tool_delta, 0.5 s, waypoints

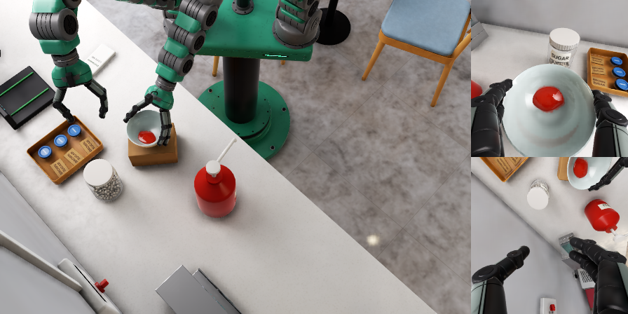R -383 1091 634, 12 88 -46, 97 0 25, 62, tips 0 -40 146, 12 39 147, -12 39 147. L -280 1345 724, -43 65 -63, -83 0 56, 124, tips 0 74 146, 12 -64 148, -12 -70 148. Camera 2393, 0 91 43, 100 0 0

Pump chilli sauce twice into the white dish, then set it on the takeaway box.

R500501501500500500501t500500501i500500500m500500500 L480499516499500500485t500485505i500518503m500506502
